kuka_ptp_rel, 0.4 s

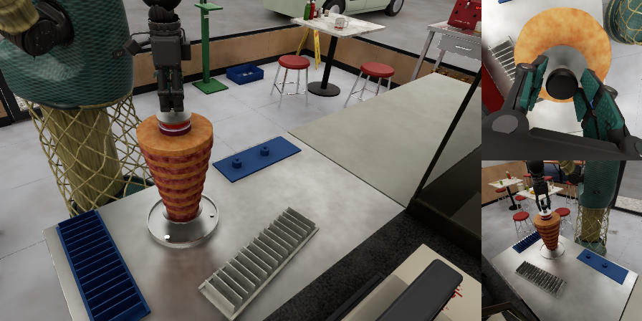R joints 158 31 13 108 -39 -60 171, 678 -332 414, 0 1 -100, -54 84 0, 48. Torso joints 686. Camera 1090 -871 744, -31 73 -60, 90 42 5

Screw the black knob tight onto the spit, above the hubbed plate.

PTP_REL {A1 -3.07, A2 7.65, A3 8.24, A4 0.14, A5 -8.85, A6 -5.94, A7 -36.34}
SET_torso({t1 0.9})
